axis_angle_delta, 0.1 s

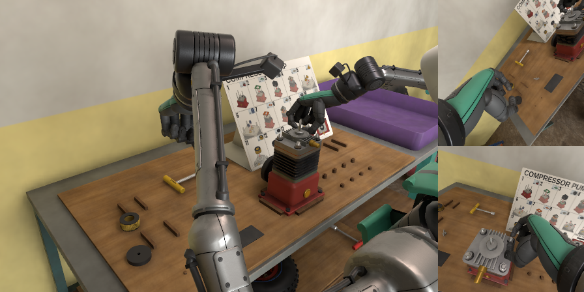R 504 -41 181, 4 44 -90, 100 -5 2, 5, tips 17 32 107, 18 62 108, 6 43 74, -10 41 64, -21 38 58. L 412 351 286, 0 1 -100, -93 37 0, 6, tips 18 -32 106, 18 -62 108, 6 -44 74, -10 -40 66, -22 -39 59. Base. Camera -26 659 578, 69 -56 -46, -63 -78 1

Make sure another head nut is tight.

right position: 0.0 0.0 0.1; gripper: 0.5; thumb: 0.0 0.0 0.0; index: 0.0 0.0 0.0; middle: 0.0 0.0 0.0; ring: 0.0 0.0 0.2; little: 0.1 0.0 0.1
left gripper: 0.6; thumb: 0.0 0.0 0.0; index: 0.0 0.1 0.0; middle: 0.0 0.0 0.0; ring: 0.0 0.0 0.0; little: 0.0 0.0 0.0
